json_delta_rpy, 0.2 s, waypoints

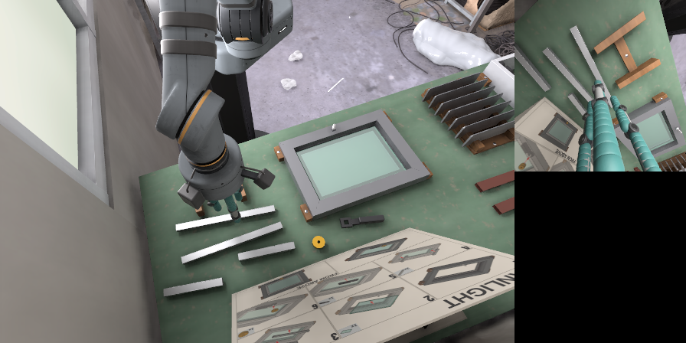R 396 -369 89, 0 1 -100, -93 36 0, 43. Base. Camera 640 -485 661, -39 33 -86, 75 66 -9

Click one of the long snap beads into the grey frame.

{"arm": {"position": {"x": -23.9, "y": -7.7, "z": -35.1}, "rotation": {"roll": -0.3, "pitch": 0.2, "yaw": -16.2}}, "base": {"forward": 0.3, "left": 0.3, "turn_left": 0.0}}
